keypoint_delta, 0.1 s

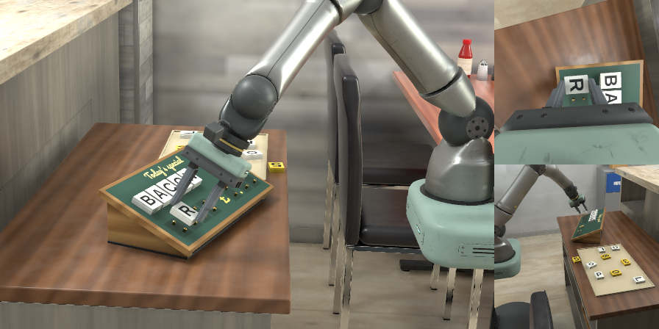R -87 502 1355, -49 86 -15, -84 -41 37, 43. Camera 590, 1 30 96, 100 -3 0

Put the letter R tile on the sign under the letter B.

R499503501492496503507504497
